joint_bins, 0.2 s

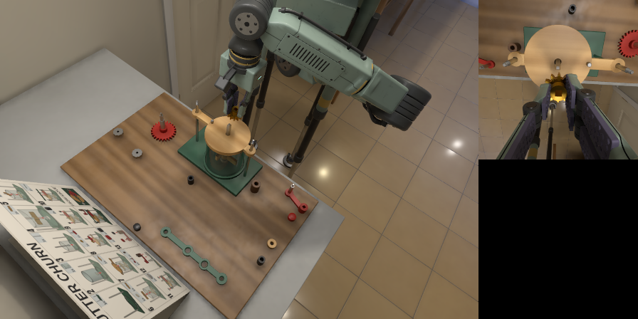R joints -52 108 53 123 -127 -108 110, 523 -85 240, 0 -1 -100, -24 -97 1, 19. Torso joints 619. Base. Camera 1025 50 807, -54 -11 -84, -36 93 11

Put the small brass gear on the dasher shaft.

129 127 129 127 130 127 131 24 128 128 128 128
